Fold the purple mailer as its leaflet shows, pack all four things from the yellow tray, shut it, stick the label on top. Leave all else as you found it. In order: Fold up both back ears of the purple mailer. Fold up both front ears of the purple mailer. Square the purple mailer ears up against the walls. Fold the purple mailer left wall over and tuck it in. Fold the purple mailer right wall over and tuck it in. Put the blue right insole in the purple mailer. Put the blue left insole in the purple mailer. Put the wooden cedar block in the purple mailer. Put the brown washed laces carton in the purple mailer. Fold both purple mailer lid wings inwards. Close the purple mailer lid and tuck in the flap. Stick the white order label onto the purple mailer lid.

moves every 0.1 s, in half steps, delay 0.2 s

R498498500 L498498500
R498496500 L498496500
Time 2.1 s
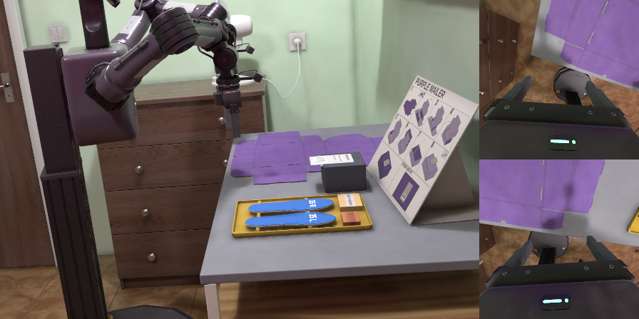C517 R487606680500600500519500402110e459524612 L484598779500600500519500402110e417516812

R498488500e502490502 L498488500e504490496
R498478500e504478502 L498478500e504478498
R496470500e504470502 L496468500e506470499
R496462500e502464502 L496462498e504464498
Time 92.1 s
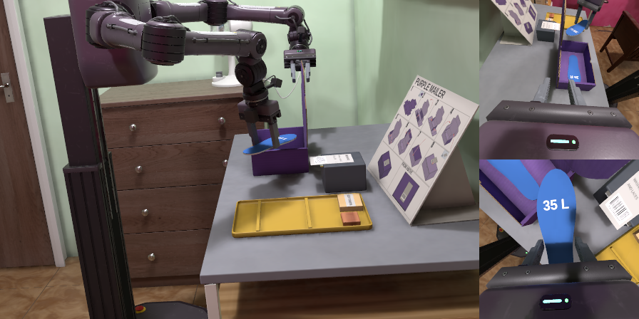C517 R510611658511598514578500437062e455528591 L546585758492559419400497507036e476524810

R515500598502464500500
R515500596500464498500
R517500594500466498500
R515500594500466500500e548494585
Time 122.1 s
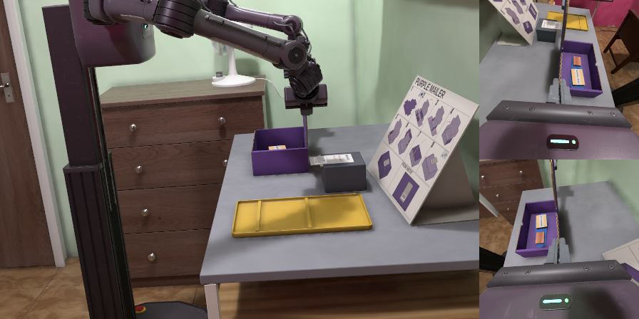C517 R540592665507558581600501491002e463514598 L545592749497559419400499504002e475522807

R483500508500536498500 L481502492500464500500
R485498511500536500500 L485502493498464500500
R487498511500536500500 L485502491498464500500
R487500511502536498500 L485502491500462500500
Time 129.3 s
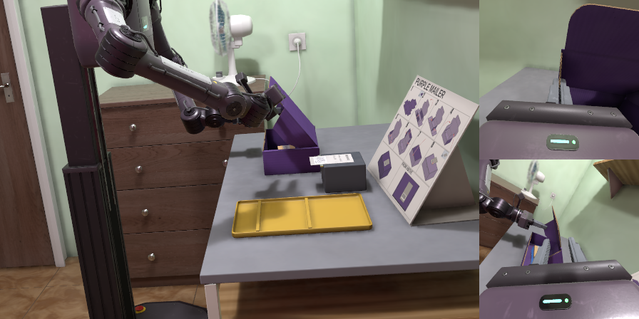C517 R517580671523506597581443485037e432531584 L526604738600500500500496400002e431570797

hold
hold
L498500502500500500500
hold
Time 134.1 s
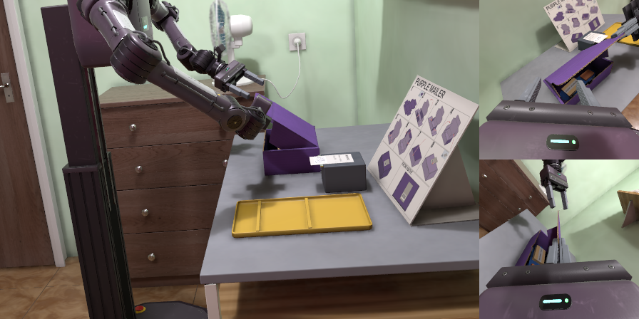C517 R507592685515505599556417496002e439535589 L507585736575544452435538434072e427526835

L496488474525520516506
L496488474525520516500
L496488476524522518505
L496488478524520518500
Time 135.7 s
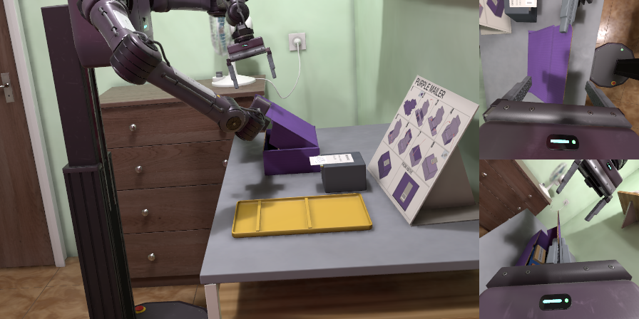C517 R507592685515506599556417496002e439536589 L507577711517596477402518506110e481517800

R498500500 L509550441e522490440
L509562467e509520463
L511570489e501532484
L510574501e497540492
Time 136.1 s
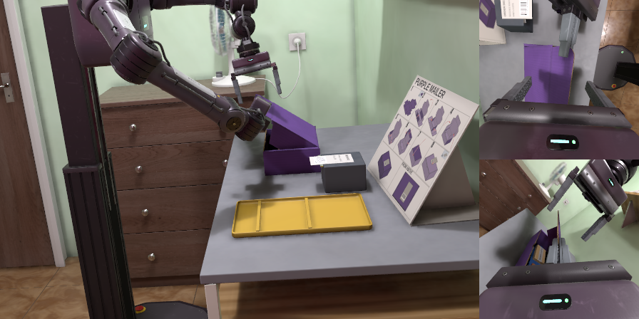C517 R507593684516505599556417496002e439535589 L510588696515596478402517507110e489510785

L508568503e497534492
L504540502e499518494
L500512502e498510496
hold
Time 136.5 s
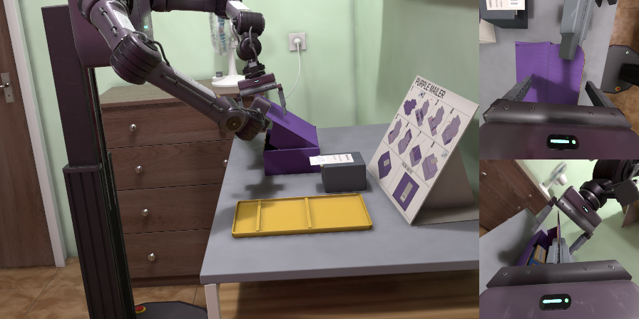C517 R507592684516506599556417496002e438535588 L512603696515596478402517507110e489517782

hold
L498498502500500500500
hold
L498502502
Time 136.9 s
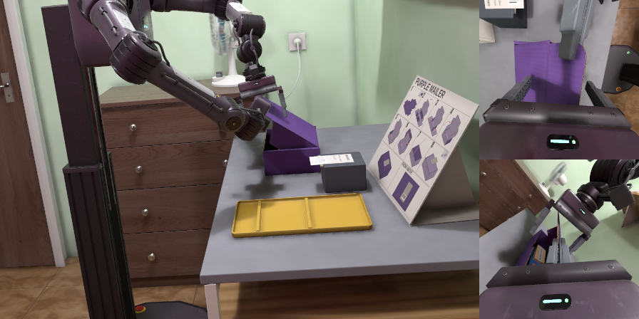C517 R507592684516506599556417496002e438535588 L512604696516596478402518507110e488519782

L498508504
L496512504
L496514502
R496502504499500492500 L498510502
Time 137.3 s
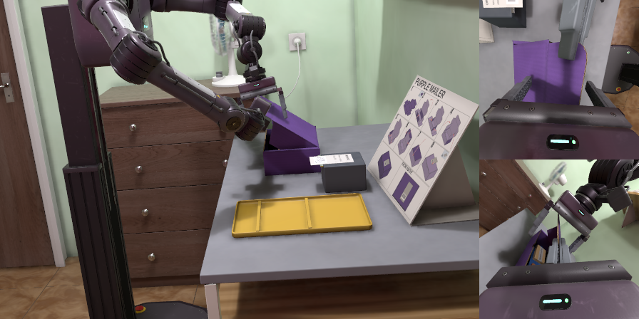C517 R507592684516506599556417496002e438535588 L512605696515596478402517507110e488519782

R496506504498500478500
R496508504497500468500
R496508504497500466500
R496508504497500464500
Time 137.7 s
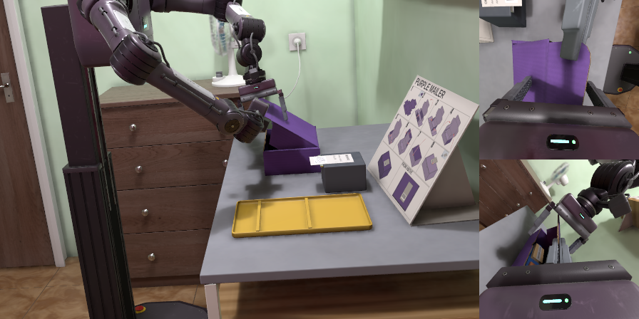C517 R507594684516505599547412496002e438536589 L512606696516596478402518507110e488520782

R498510504495500463500
R498510504495500463500
R498508502497500464500 L494502501
R498508504497502464500
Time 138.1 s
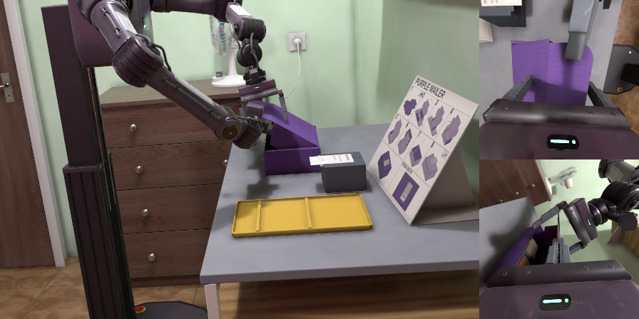C517 R506596684517503599523403499002e439537590 L513607696516596478402518507110e488520782

R500508504498502462500
R502508502498500462500
R502508502497500464500
R502508504497502464500
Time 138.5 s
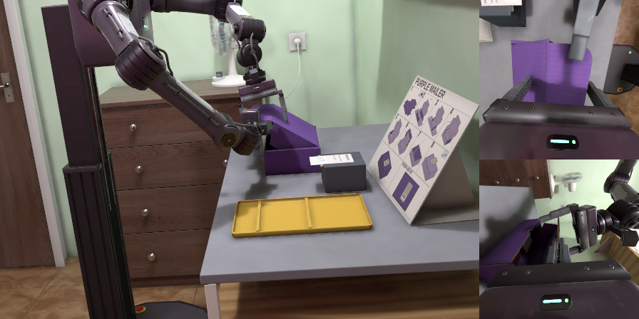C517 R505599684517500599497400500002e440539591 L513607696516596478402518507110e488520782

R504508502498502462500
R504506502498502462500
R506506503497502464500
R506506503497500464500
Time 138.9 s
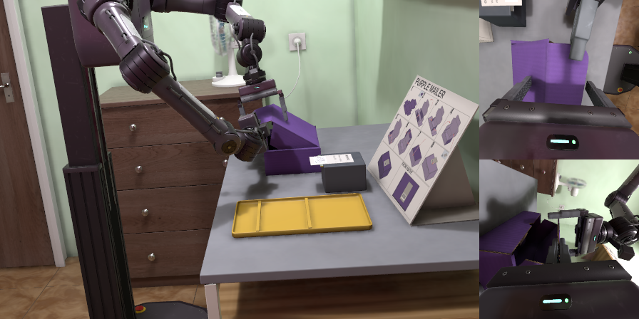C517 R506602684517497599471404502002e442542594 L513607696516596478402518507110e488520781

R506506503498502462500
R506506505498502462500 L498504502500500504500
R506506503497500464500 L504510502499500506500
R506508503497500464500 L510516503501500508500
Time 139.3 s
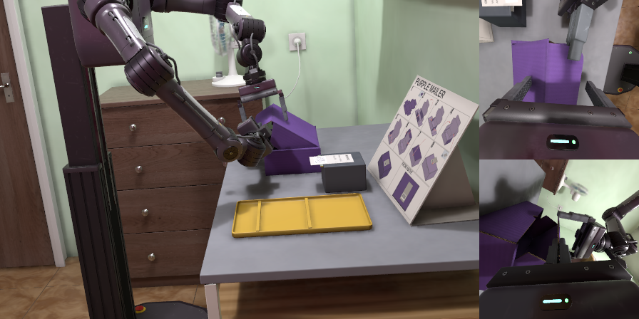C517 R507605684516495599447415504002e444544596 L513607696516596478402518507110e488520781

R506508503497500464500 L512518503501500510500
R506506503499500464500 L514518503501500510500
R508504505499500464500 L514518503501500510500
R508504505497500464500 L514518503501500510500
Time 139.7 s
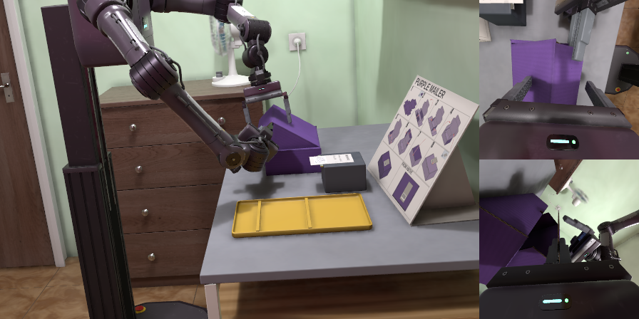C517 R509607684514493599427432506002e446547600 L516608695513597478401514507109e488521780

R506504503498500462500 L514518503501500510500
R504502502499500470500 L512516503501500512496
L508510503501500514500
L506506505501500514491
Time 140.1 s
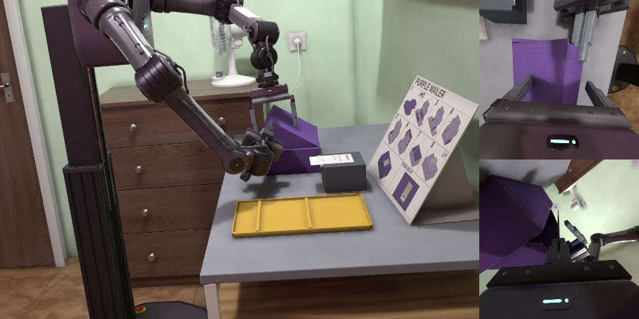C517 R510609684513491599412453507002e448550604 L520611695508597478401509507109e489521777

L504504502501500514500
L504502502501500514487
L500502502501500516500
L500502502501500516495
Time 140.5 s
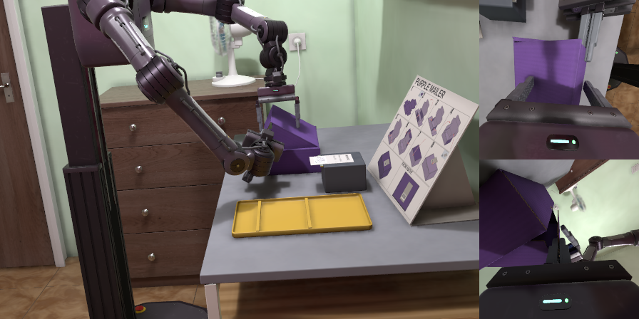C517 R511609684512491599411455507002e448551605 L522611695500598479400502507097e490521773

L502504502503500514500
L504504502503500514493
L506504503501500514500
L506506503499500512500
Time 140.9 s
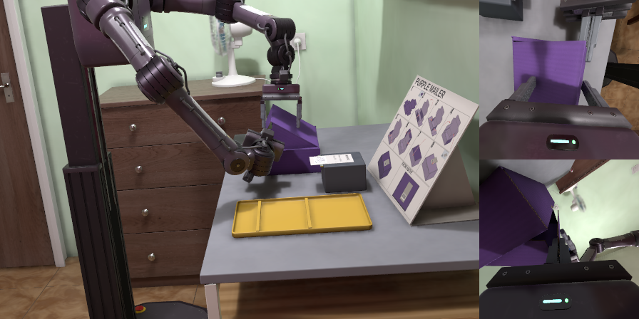C517 R511609684512491599410456507002e448551605 L523609695491598480401492507092e490520769

L504508502499500506500
hold
hold
R494500503500498500510
